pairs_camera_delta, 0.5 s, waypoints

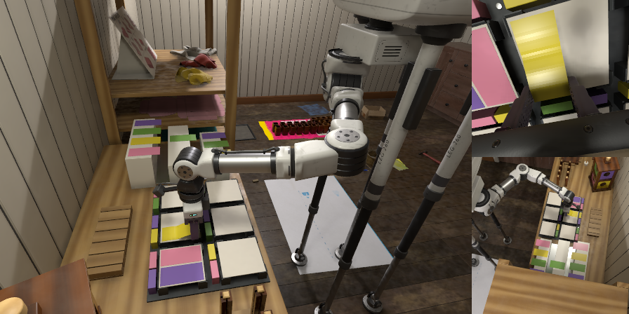R -120 201 799, -3 83 56, -19 -55 81, 50. Base. Camera 659, 4 -83 -55

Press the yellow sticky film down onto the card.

position x=-1 y=-5 z=+0 rotation rx=-0.1 ry=-0.1 rz=+0.1 grip=+12 | base forward=+0 left=+0 turn_left=+0.0
